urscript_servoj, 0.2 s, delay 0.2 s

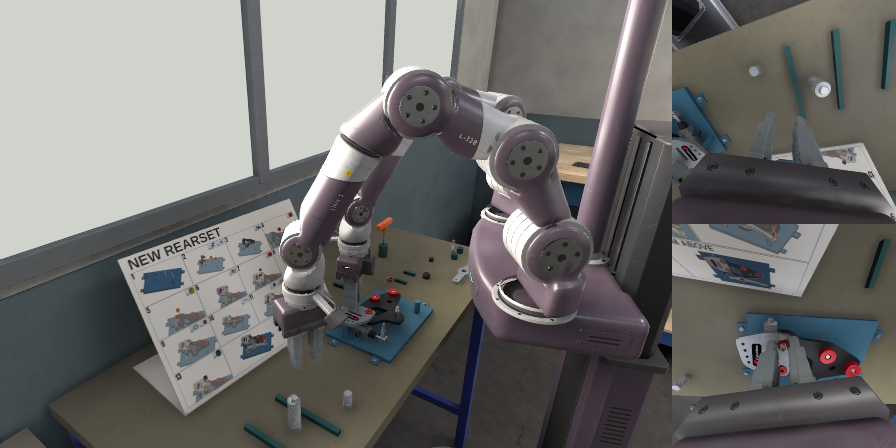R joints -33 30 33 87 0 30 -140, 399 34 75, 0 0 -100, -11 -99 0, 18. L joints 13 27 26 98 0 29 -61, 432 277 101, 0 0 -100, 73 68 0, 27. Torso joints 731. Base. Camera 228 864 623, 23 -89 -39, -97 -25 0
servoj([-0.5819, 0.5205, 0.5704, 1.5163, -0.0047, 0.5318, -2.4499]) # right
rq_move(207) # right
servoj([0.2336, 0.4671, 0.4524, 1.7127, 0.0072, 0.5090, -1.0588]) # left
rq_move(183) # left
set_torso([0.731])
set_base([0.000, 0.000, 0.0000])

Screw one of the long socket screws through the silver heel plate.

servoj([-0.5800, 0.5234, 0.5676, 1.5129, -0.0044, 0.5379, -2.8750]) # right
rq_move(255) # right
